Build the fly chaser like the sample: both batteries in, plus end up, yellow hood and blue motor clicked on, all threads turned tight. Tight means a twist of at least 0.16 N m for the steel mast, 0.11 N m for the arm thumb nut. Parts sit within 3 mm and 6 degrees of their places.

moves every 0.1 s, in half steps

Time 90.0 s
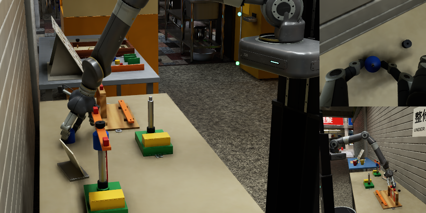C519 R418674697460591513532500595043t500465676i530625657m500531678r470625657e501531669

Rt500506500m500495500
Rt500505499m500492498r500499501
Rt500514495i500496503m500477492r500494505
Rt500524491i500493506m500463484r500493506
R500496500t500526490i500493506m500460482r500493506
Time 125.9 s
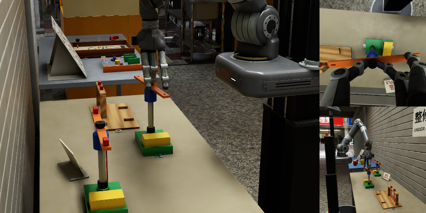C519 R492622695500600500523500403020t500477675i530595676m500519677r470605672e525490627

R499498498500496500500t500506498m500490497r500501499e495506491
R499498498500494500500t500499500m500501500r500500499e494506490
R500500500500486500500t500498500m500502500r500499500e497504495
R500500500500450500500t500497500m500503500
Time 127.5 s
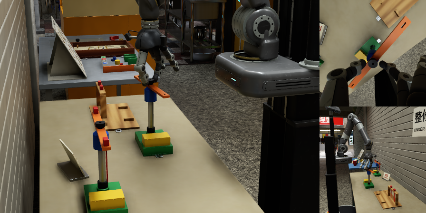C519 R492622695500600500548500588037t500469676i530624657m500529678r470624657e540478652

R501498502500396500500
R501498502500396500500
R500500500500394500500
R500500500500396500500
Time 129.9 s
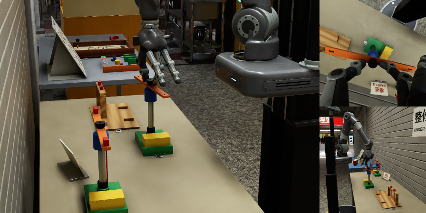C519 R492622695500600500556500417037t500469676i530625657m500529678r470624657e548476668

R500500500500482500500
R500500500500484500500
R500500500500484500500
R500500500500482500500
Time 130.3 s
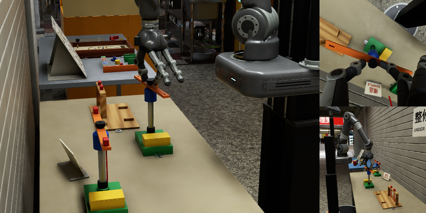C519 R492622695500600500567500426037t500469676i530625657m500529678r470624657e548476668

R500500500500482500500
R502500499500482500500e509500511
R502500499500482500500
R501500502500482500500
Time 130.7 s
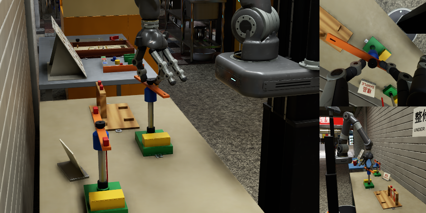C519 R492622695500600500577500436037t500469676i530625657m500529678r470624657e550476670

R500500500500480500500e518502536
R500500500500480500500e520504539
R500500500500482500500e519506538
R500500500500482500500e516506537
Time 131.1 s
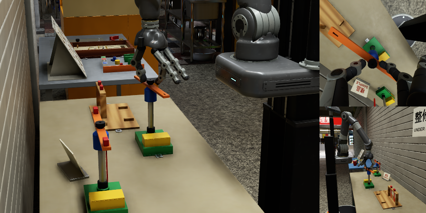C519 R492622695500600500586500448037t500469676i530625657m500529678r470624657e554477678

R500500500500480500500e516506537
R500500500500480500500e517508539
R500500500500480500500e518512540
R500500500500480500500e519512542
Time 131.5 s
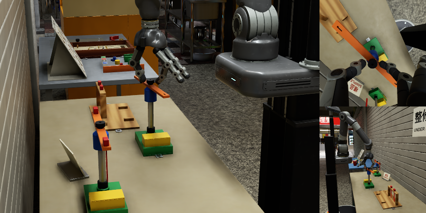C519 R492622695500600500592500460037t500469676i530625657m500529678r470624657e557479687

R500500500500482500500e520514544
R500500500500484500500e517514539
hold
hold
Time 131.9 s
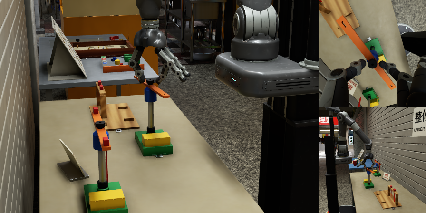C519 R492622695500600500596500473037t500469676i530625657m500529678r470624657e561482694

hold
hold
Rt500505500m500495500
R500500500500502500500
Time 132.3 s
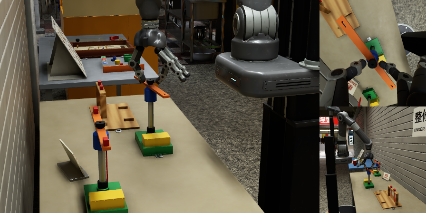C519 R492622695500600500596500473033t500471676i530625657m500527678r470624657e561482694

Rm500495500
R500498500500504500500t500505500m500495500
Rt500504500m500495500
R500500500500504500500t500504500m500495500
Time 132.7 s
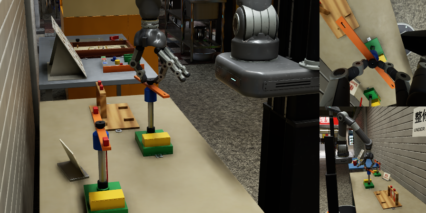C519 R492622695500600500595500470024t500475676i530625657m500522678r470624657e561482693

R500500500500504500500t500503499m500495498
R500500500500512500500t500510496i500497503m500484493r500495504
R500502500498548501500t500518493i500493506m500473488r500493506
R500500500498586501500t500520492i500491508m500470486r500492506
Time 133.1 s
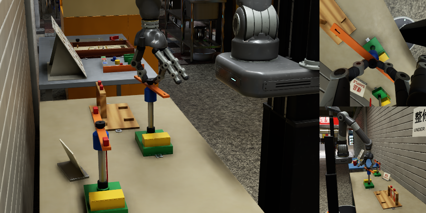C519 R492622695500600500589500454020t500477675i530622659m500520677r470621660e560481692

R499498498500604500500i500492507r500492506
R499500498502606499500i500492506m500470486r500492506
R500498500500606500500t500519492i500492505r500492505
R498498501500606500500i500494504r500492505
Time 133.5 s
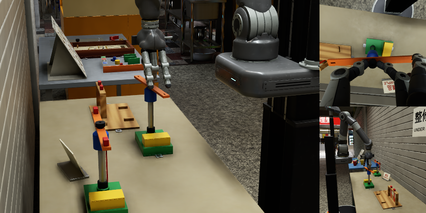C519 R492622695500600500518500402020t500477675i530610669m500520677r470610668e557479685

R498498501500606500500i500493504r500492505
R498498501500606500500i500492505r500492505e495496482
R501498502500606500500r500492504
R501498502500606500500i500494503r500492504
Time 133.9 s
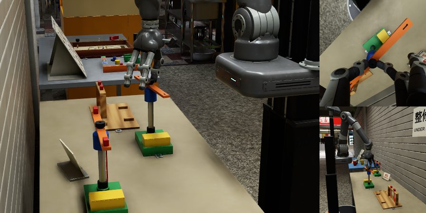C519 R492622695500600500440500420019t500477675i530602673m500520677r470601673e555478680

R498498501500604500500r500493504
R499498503500602500500
R501498502500602500500i500497501r500497502
R501498502500602500500
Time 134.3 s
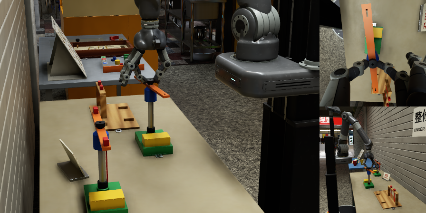C519 R492622695500600499401500487019t500477675i530598675m500520677r470595676e553477676

R501498502500602500500i500496502
R501498502500600500500
R501498502500600500500
R501498502500602500500e496498493
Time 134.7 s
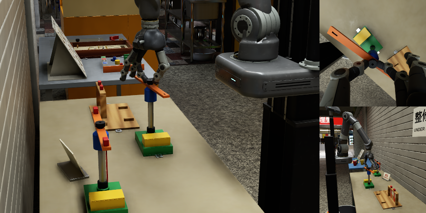C519 R492622695500600500420500560019t500477675i530595676m500520677r470595676e551477673

R501498502500602500500
R501498502500602500500
R502498499500600500500
R502498499500602500500
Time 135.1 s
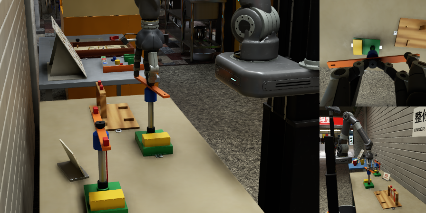C519 R492622695500600500486500599019t500477675i530595676m500520677r470595676e550476671

R501498502500602500500
R500498500500600500500
R502498499500602500500
R502498499500602500500e500500496
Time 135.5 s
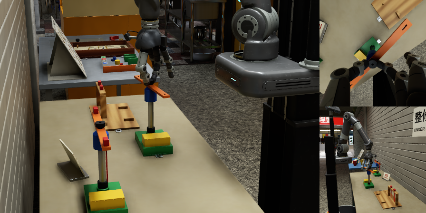C519 R492622695500600500561500579019t500477675i530595676m500520677r470595676e549476668

R500498500500602500500
R500498500498600501500
R502498499498600501500
R500498500500602500500
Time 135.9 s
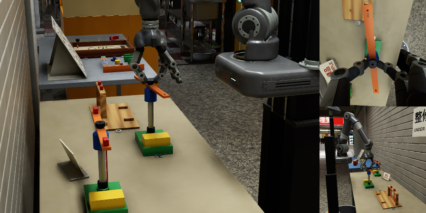C519 R492622695500600500599500514019t500477675i530595676m500520677r470595676e548476667

R500498500500596500500
R500498500500566500500
R500498500500534500500
R500498500500520500500
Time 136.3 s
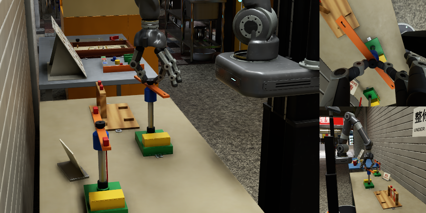C519 R492622695500600500595500470019t500477675i530595676m500520677r470595676e547476665

R499496498500518500500
R499496498500518500500
R500498500500518500500
R500498500500518500500
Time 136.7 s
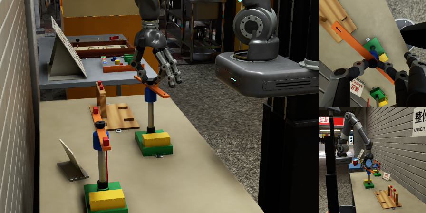C519 R492622695500600500590500457019t500477675i530595676m500520677r470595676e547476665

R500498500500518500500
R500498500500518500500
R500498500500520500500
R500498500500520500500e493500479
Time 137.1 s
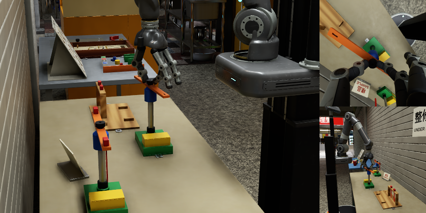C519 R492623695500600500583499444019t500477675i530595676m500520677r470595676e546477664

R499498498500520500500e485502465
R499498498500520500500e484502463
R500498500500520500500e485502465
R500498500500520500500e485504465
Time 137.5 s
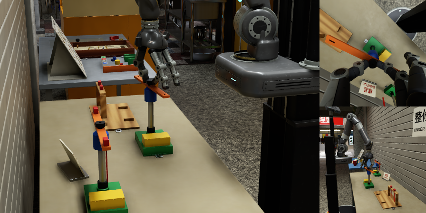C519 R492622695500600499573499432019t500477675i530595676m500520677r470595676e542477657

R500498500502520499500e484504463
R500498500502522499500e482506464
R500498500500522500500e482506464
R500498500500520500500e483508466
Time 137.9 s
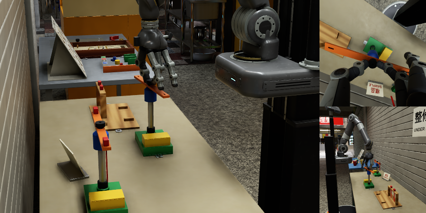C519 R492622695500600500562499422019t500477675i530595676m500520677r470595676e538479649

R500498500500520500500e482510464
R500498500500522500500e481510462
R500500500500530500500e472518449
R502500499500542500500e459532427
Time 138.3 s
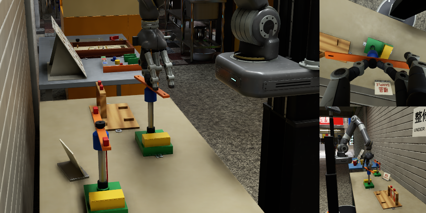C519 R492622695500600499543499409019t500477675i530595676m500520677r470595676e533482640

R502498499502548499500e447546410
R500500500502548499500e440562405
R500500500500538500500e450560423
R500498500500520500500
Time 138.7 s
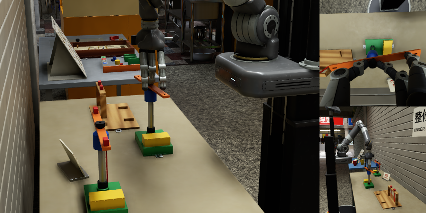C519 R492622695500600500512500401019t500477675i530595676m500520677r470595676e521494622

hold
hold
hold
R500498500500498500500t500511496m500483494e496504493
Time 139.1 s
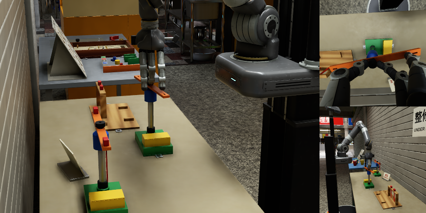C519 R492622695500600500511500401019t500477675i530595676m500520677r470595676e520495620

R500498500501496502500t500501500m500498500e493510488
R500498500501494502500t500499500m500501500e495510487
R500500500500486500500t500497500m500502500e498506497
R500500500500450500500t500497499m500503499
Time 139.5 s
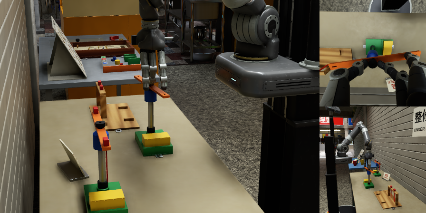C519 R492622695500600500523500403025t500475675i530595676m500523678r470595676e519497619

R500500500500412500500t500494500i500507497m500505500r500507497
R503500501500396500500t500494500i500517491m500506500r500517491
R500500500500394500500i500521487r500522486
R497498499500392500500i500518487r500519487e540458562
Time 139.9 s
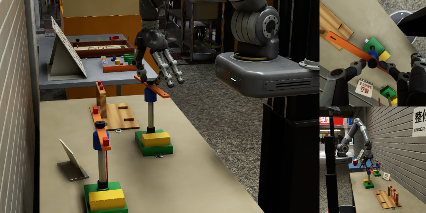C519 R492622695500600500585500448036t500469675i530612667m500529678r470612667e527488630

R500498500500394500500i500514489r500512491e543460568
R501500502500394500500i500510492r500509493
R500500500500394500500
R497498499500394500500r500503497
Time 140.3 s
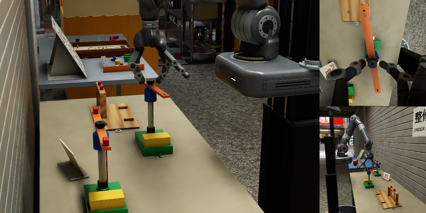C519 R492622695500600500596500528037t500468675i530624658m500529678r470624658e534481643

R500498500500394500500i500501499
R501500502500394500500r500501499
R500500500498394501500r500504496
R499500498498394501500
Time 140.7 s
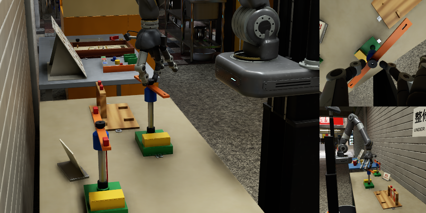C519 R492622695500600500544500590037t500468675i530625657m500529678r470622659e539478651

R500500500500396500500r500504496
R502500499500394500500
R500500500500394500500
R500500500500394500500
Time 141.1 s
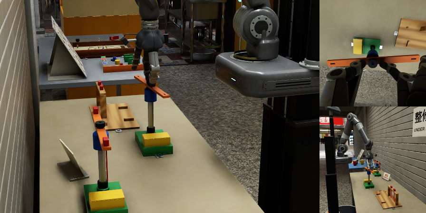C519 R492622695500600500464500593037t500468675i530625657m500529678r470622659e542477655

R500500500500394500500r500504496
R500500500500396500500
R500500500500398500500
R500500500500398500500
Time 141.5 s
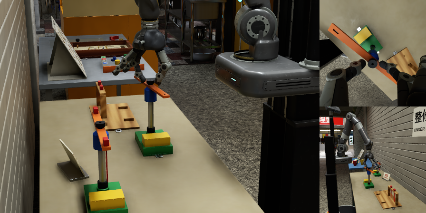C519 R492622695500600500408500539037t500468675i530625657m500529678r470622659e544477659

R500500500500398500500
R501500502500400500500
R501500502500400500500
R500500500500398500500
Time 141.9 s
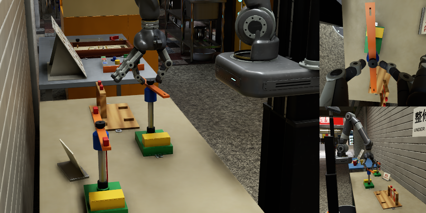C519 R492623695500600500407500462037t500468675i530625657m500529678r470622659e545477662

R500500500500398500500
R500500500500400500500
R500500500500400500500
R500500500500398500500
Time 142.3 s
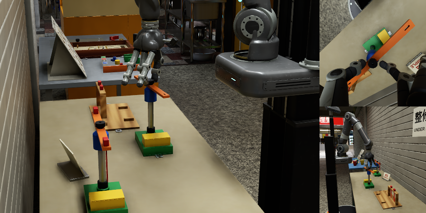C519 R492623695500600500461500408037t500468675i530625657m500529678r470622659e546476664

R500500500500398500500
R500500500500400500500
R500500500502400499500
R500500500502412499500
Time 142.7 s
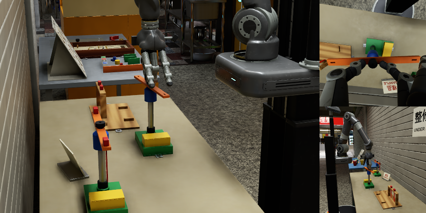C519 R492623695500600500529500404037t500468675i530625657m500529678r470622659e547476666

R500500500500444500500
R501500502500470500500
R500500500500480500500
R500500500500484500500
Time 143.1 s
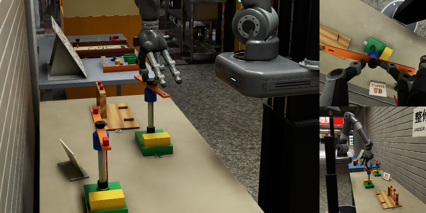C519 R492623695500600500558500418037t500468675i530625657m500529678r470622659e548476667

R500500500500484500500
R500500500500482500500
R500500500500482500500
R500500500500482500500
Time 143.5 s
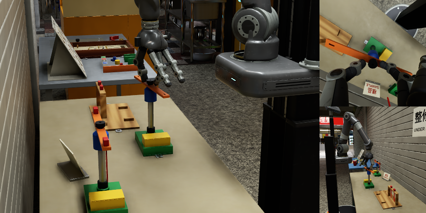C519 R492623695500600500569500428037t500468675i530625657m500529678r470622659e548476668

R500498500500482500500e505500509
R500500500500482500500e511502519
R500500500500482500500
R500500500500480500500
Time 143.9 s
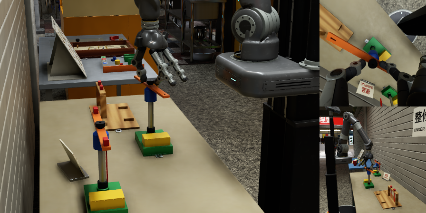C519 R492623695500600500579500439037t500468675i530625657m500529678r470622659e550477670

R500500500500480500500
R501500502500480500500e522504547
R500500500498480501500e522506547
R500500500498478501500e521508546
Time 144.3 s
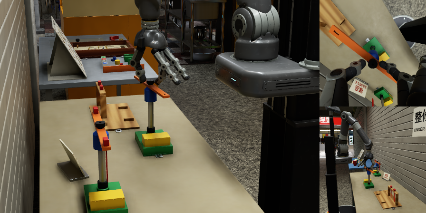C519 R492623695500600500588500452037t500468675i530625657m500529678r470622659e554478679

R500500500500480500500e518510540
R499500498500480500500e518510540
R499500498500480500500e519512542
R500500500500480500500e520514544
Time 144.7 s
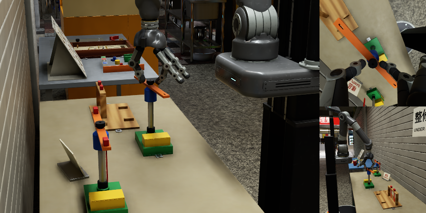C519 R492623695500600500594500467037t500468675i530625657m500529678r470622659e558480688

R502502499500480500500e519516546
R500500500500486500500e516514537
R500500500500494500500
hold
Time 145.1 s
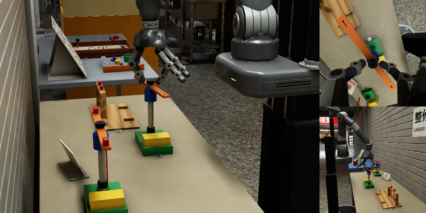C519 R492623695500600500597500475037t500468675i530625657m500529678r470622659e561482695

hold
hold
Rt500504500m500496500r500503497
R500500500500502500500
R500500500500504500500m500496500
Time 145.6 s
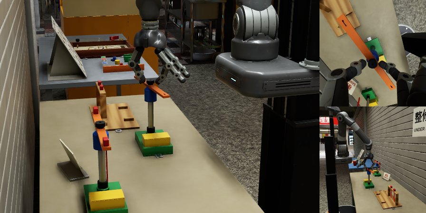C519 R492623695500600500597500475033t500470675i530625657m500527678r470622660e561482695

R500500500500504500500t500504500m500496500r500503497
Rt500504500m500496500
R500498500500504500500m500496500
Rt500504500m500496500
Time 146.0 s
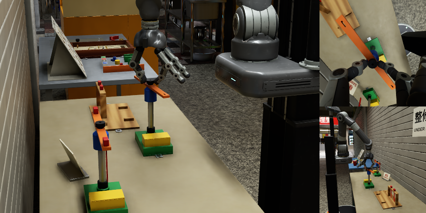C519 R492623695500600500596500472026t500474675i530625657m500523678r470621661e561482695

R500500500500512500500t500503499i500499501m500494498r500503497
R500500500500550500500t500511496i500495505m500482493r500500499
R500500500500588500500t500518493i500493506m500472487r500497503
R500500500500604500500t500519492i500492506m500470486r500494505
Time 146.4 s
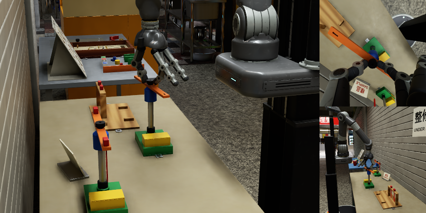C519 R492623695500600500579500439022t500476675i530621660m500521677r470617663e559481691

R498498501500606500500t500520492i500490507m500470486r500494505
R500498500500608500500t500519493i500493505m500470487r500493505
R500498500500608500500i500497502
R500498500500606500500r500496503
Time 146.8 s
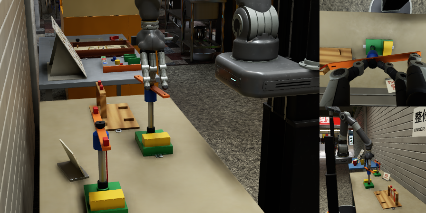C519 R492623695500600500508500400021t500476675i530606671m500521677r470610668e556479684

R498498501501606502500i500502499r500496503
R498498501501606502500e495496482
R501498502500606500500r500499501
R501498502500606500500
